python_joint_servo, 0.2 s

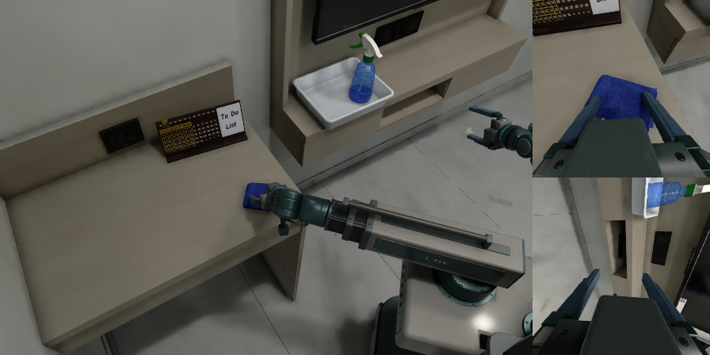R joints -28 9 9 6 -31 -95, 591 137 83, 73 46 -51, 45 24 86, 79. L joints 87 22 22 35 -67 -61, 203 701 25, 55 37 -75, 55 -83 0, 79. Torso joints 487. Camera -484 518 1068, 57 15 -80, 26 -97 0
right.servo_j([-0.496, 0.009, 0.009, 0.105, -0.537, -1.661])
right.gripper.move(0.079)
left.servo_j([1.520, 0.022, 0.022, 0.614, -1.164, -1.065])
left.gripper.move(0.079)
torso.move(0.487)

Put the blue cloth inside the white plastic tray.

right.servo_j([-0.496, 0.009, 0.009, 0.105, -0.536, -1.661])
left.servo_j([1.520, 0.022, 0.022, 0.612, -1.166, -1.065])
left.gripper.move(0.069)
